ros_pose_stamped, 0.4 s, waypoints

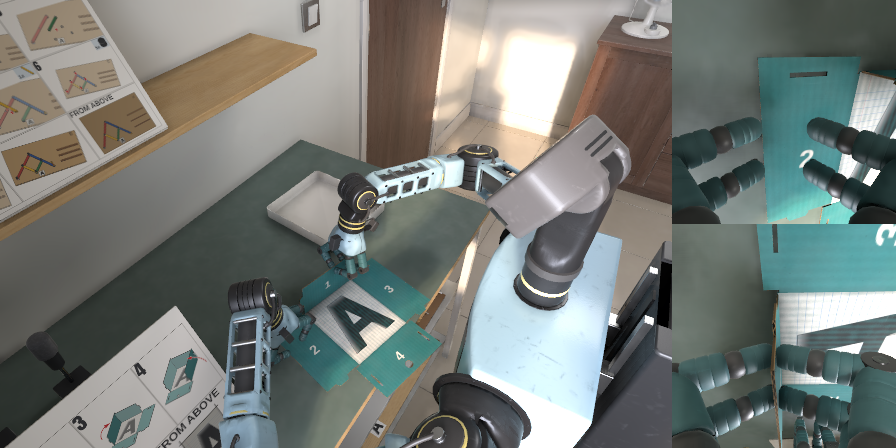R 447 -138 856, 8 24 -97, -96 29 0, 0, tips 19 -12 106, 19 1 105, -19 1 106, -19 -11 107. L 461 54 815, -9 -28 -96, -27 -92 29, 29, tips 19 23 109, 19 -22 109, -19 -22 109, -19 22 109. Base. Camera 82 463 1658, 39 -63 -67, -86 -50 -3
right_pose: {position: {x: 0.4474, y: -0.1380, z: 0.8557}, orientation: {x: -0.590, y: 0.798, z: 0.072, w: 0.101}}
right_gripper: {position: 0.0000}
right_thumb: {thumb_x: 0.0186, thumb_y: -0.0119, thumb_z: 0.1059}
right_index: {index_x: 0.0186, index_y: 0.0014, index_z: 0.1046}
right_middle: {middle_x: -0.0186, middle_y: 0.0013, middle_z: 0.1060}
right_ring: {ring_x: -0.0186, ring_y: -0.0112, ring_z: 0.1073}
left_pose: {position: {x: 0.4608, y: 0.0543, z: 0.8150}, orientation: {x: 0.979, y: -0.142, z: -0.023, w: 0.144}}
left_gripper: {position: 0.0288}
left_thumb: {thumb_x: 0.0186, thumb_y: 0.0228, thumb_z: 0.1092}
left_index: {index_x: 0.0186, index_y: -0.0222, index_z: 0.1089}
left_middle: {middle_x: -0.0186, middle_y: -0.0222, middle_z: 0.1089}
left_ring: {ring_x: -0.0186, ring_y: 0.0225, ring_z: 0.1092}
base: {forward: 0.0000, left: 0.0000, turn_left: 0.000}

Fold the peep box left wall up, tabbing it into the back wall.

right_pose: {position: {x: 0.4467, y: -0.1379, z: 0.8506}, orientation: {x: -0.590, y: 0.798, z: 0.074, w: 0.099}}
right_thumb: {thumb_x: 0.0186, thumb_y: -0.0093, thumb_z: 0.1048}
right_index: {index_x: 0.0186, index_y: -0.0006, index_z: 0.1046}
right_middle: {middle_x: -0.0186, middle_y: -0.0037, middle_z: 0.1026}
right_ring: {ring_x: -0.0186, ring_y: -0.0037, ring_z: 0.1028}
left_pose: {position: {x: 0.4631, y: 0.0541, z: 0.8140}, orientation: {x: 0.979, y: -0.143, z: -0.021, w: 0.143}}
left_gripper: {position: 0.0290}
left_thumb: {thumb_x: 0.0186, thumb_y: 0.0230, thumb_z: 0.1095}
left_index: {index_x: 0.0186, index_y: -0.0225, index_z: 0.1090}
left_middle: {middle_x: -0.0186, middle_y: -0.0225, middle_z: 0.1090}
left_ring: {ring_x: -0.0186, ring_y: 0.0224, ring_z: 0.1093}
base: {forward: -0.0001, left: 0.0000, turn_left: 0.000}
